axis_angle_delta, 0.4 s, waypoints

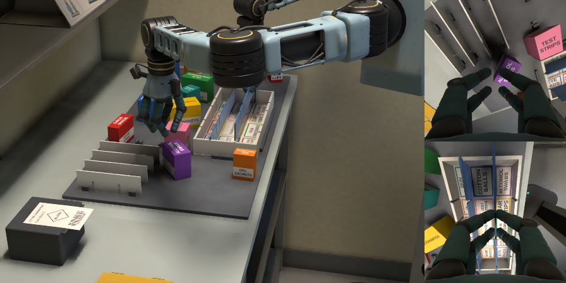R 468 -33 115, 0 -3 -100, -94 -35 1, 0, tips 19 -6 130, 19 7 131, -19 7 131, -19 -6 131. L 478 341 136, 0 0 -100, -12 -99 0, 11, tips 19 14 131, 19 -14 131, -19 -14 131, -19 14 131. Base. Camera -385 1480 810, 48 -75 -45, -84 -54 0

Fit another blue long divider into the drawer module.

right position: 0.0 0.1 -1.1; rotation: 0.14 -0.14 0.98 0.1; gripper: 0.0; thumb: 0.0 1.3 -0.7; index: 0.0 -2.3 -1.3; middle: 0.0 -2.3 -1.4; ring: 0.0 2.4 -1.4
left position: 0.0 0.0 0.0; rotation: 0.79 -0.61 0.03 0.1; gripper: 1.2; thumb: 0.0 0.0 0.0; index: 0.0 0.0 0.0; middle: 0.0 0.0 0.0; ring: 0.0 0.0 0.0
base: 0.0 0.0 0.0
